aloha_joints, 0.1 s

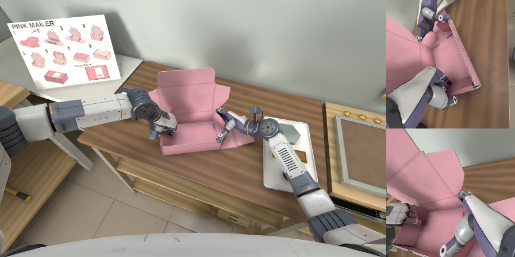R joints 15 21 -19 84 78 -48 19, 561 -79 57, -12 90 -42, 99 6 -16, 96, tips 15 -36 106, 21 130 107, 4 131 108, -12 131 104, -31 125 83. L joints 67 37 -93 94 -115 53 171, 531 120 41, 3 31 -95, -38 88 28, 15, tips 15 -31 125, 15 -78 126, 6 -44 74, -10 -40 66, -21 -39 60. Torso joints 776. Base. Head 0 55. Camera 121 0 658, 58 0 -81, 0 -100 0
[1.173, 0.646, -1.619, 1.636, -2.003, 0.932, 2.988, 0.15, 0.015, -0.031, 0.125, 0.015, -0.078, 0.126, 0.006, -0.044, 0.074, -0.010, -0.040, 0.066, -0.021, -0.039, 0.060, 0.257, 0.372, -0.333, 1.458, 1.357, -0.841, 0.338, 1.00, 0.015, -0.036, 0.106, 0.021, 0.130, 0.107, 0.004, 0.131, 0.108, -0.012, 0.131, 0.104, -0.031, 0.125, 0.083, 0.776, 0.000, 0.000, 0.000, -0.001, 0.951]

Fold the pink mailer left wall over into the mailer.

[1.172, 0.645, -1.619, 1.630, -1.998, 0.931, 2.983, 0.00, 0.015, -0.037, 0.123, 0.016, -0.070, 0.125, 0.006, -0.044, 0.073, -0.010, -0.040, 0.066, -0.021, -0.039, 0.059, 0.253, 0.364, -0.330, 1.443, 1.370, -0.831, 0.300, 1.00, 0.004, -0.031, 0.108, 0.020, 0.129, 0.107, 0.004, 0.130, 0.108, -0.012, 0.131, 0.104, -0.031, 0.125, 0.083, 0.776, 0.000, 0.000, 0.000, -0.001, 0.951]
